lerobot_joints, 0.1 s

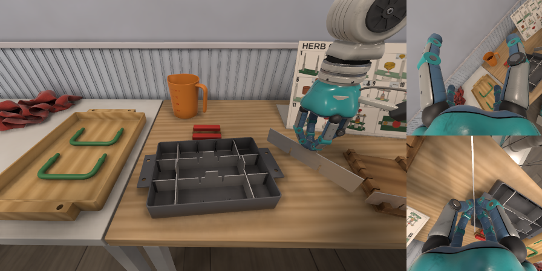R joints 62 76 -86 125 77 -69 5, 322 -324 142, -7 -1 -100, 51 86 -5, 0, tips 0 -6 122, 6 0 122, 0 7 122, -7 0 122. L joints 64 63 -15 135 -108 68 -39, 419 135 588, 69 -67 -29, -65 -74 16, 126, tips 0 73 123, 73 0 123, 0 -73 123, -73 0 123. Torso joints 556. Base. Head -20 38. Camera 157 -30 363, 74 -27 -62, -34 -94 0
{"right_j1.pos": 62.1, "right_j2.pos": 76.4, "right_j3.pos": -85.8, "right_j4.pos": 125.5, "right_j5.pos": 77.4, "right_j6.pos": -68.9, "right_j7.pos": 5.1, "right_grip.pos": 0, "right_thumb_x.pos": 0.0, "right_thumb_y.pos": -5.9, "right_thumb_z.pos": 121.9, "right_index_x.pos": 6.3, "right_index_y.pos": 0.0, "right_index_z.pos": 122.1, "right_middle_x.pos": 0.0, "right_middle_y.pos": 6.6, "right_middle_z.pos": 122.2, "right_ring_x.pos": -6.8, "right_ring_y.pos": 0.0, "right_ring_z.pos": 122.1, "left_j1.pos": 63.7, "left_j2.pos": 62.8, "left_j3.pos": -14.8, "left_j4.pos": 134.9, "left_j5.pos": -108.4, "left_j6.pos": 67.8, "left_j7.pos": -39.2, "left_grip.pos": 100, "left_thumb_x.pos": 0.0, "left_thumb_y.pos": 72.7, "left_thumb_z.pos": 123.1, "left_index_x.pos": 72.8, "left_index_y.pos": 0.0, "left_index_z.pos": 123.1, "left_middle_x.pos": 0.0, "left_middle_y.pos": -72.8, "left_middle_z.pos": 123.1, "left_ring_x.pos": -72.8, "left_ring_y.pos": 0.0, "left_ring_z.pos": 123.1, "t1.pos": 556.4, "forward.pos": 0.0, "left.pos": 0.0, "turn_left.pos": 0.0, "pan.pos": -20.0, "tilt.pos": 38.1}

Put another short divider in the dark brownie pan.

{"right_j1.pos": 64.9, "right_j2.pos": 66.5, "right_j3.pos": -85.0, "right_j4.pos": 119.8, "right_j5.pos": 78.8, "right_j6.pos": -71.3, "right_j7.pos": 18.4, "right_grip.pos": 0, "right_thumb_x.pos": 0.0, "right_thumb_y.pos": 21.8, "right_thumb_z.pos": 97.7, "right_index_x.pos": -31.6, "right_index_y.pos": 0.0, "right_index_z.pos": 83.4, "right_middle_x.pos": 0.0, "right_middle_y.pos": -30.5, "right_middle_z.pos": 82.7, "right_ring_x.pos": 29.8, "right_ring_y.pos": 0.0, "right_ring_z.pos": 83.6, "left_j1.pos": 63.3, "left_j2.pos": 62.8, "left_j3.pos": -14.7, "left_j4.pos": 135.1, "left_j5.pos": -108.6, "left_j6.pos": 67.6, "left_j7.pos": -39.3, "left_grip.pos": 100, "left_thumb_x.pos": 0.0, "left_thumb_y.pos": 72.7, "left_thumb_z.pos": 123.1, "left_index_x.pos": 72.8, "left_index_y.pos": 0.0, "left_index_z.pos": 123.1, "left_middle_x.pos": 0.0, "left_middle_y.pos": -72.8, "left_middle_z.pos": 123.1, "left_ring_x.pos": -72.8, "left_ring_y.pos": 0.0, "left_ring_z.pos": 123.1, "t1.pos": 558.3, "forward.pos": 0.0, "left.pos": -0.1, "turn_left.pos": 0.0, "pan.pos": -19.9, "tilt.pos": 38.0}
